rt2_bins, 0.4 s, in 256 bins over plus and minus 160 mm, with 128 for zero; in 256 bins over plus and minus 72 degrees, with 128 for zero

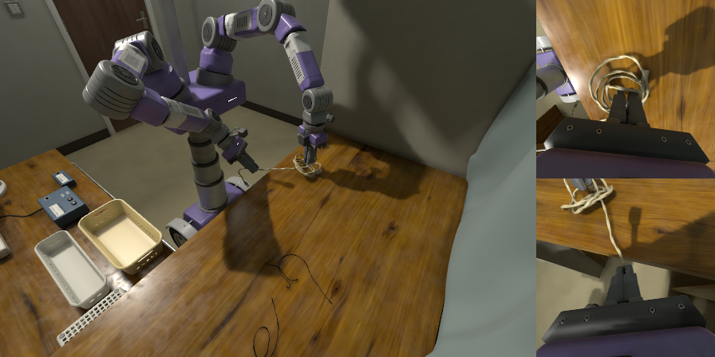R 410 -87 21, 62 27 -74, 40 -92 0, 4. L 563 41 54, 0 0 -100, 93 -37 0, 8. Camera 867 -600 579, -45 59 -66, 80 61 0

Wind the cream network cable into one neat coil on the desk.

0 128 128 128 128 128 128 254 128 128 130 128 128 57 231
